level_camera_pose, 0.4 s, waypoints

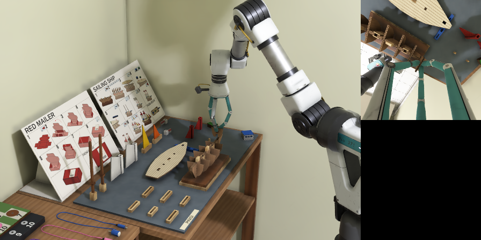R 159 967 2066, 0 100 0, 41 0 91, 1, tips 0 -9 199, 4 4 199, -4 4 199. Base. Camera 1118, 0 41 91, 100 -1 0
R540742766500600500541500591001t500500500i500500500m500500500 B500500500

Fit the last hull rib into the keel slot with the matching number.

R540744767499600497541504591011t500515494i482488491m517488491
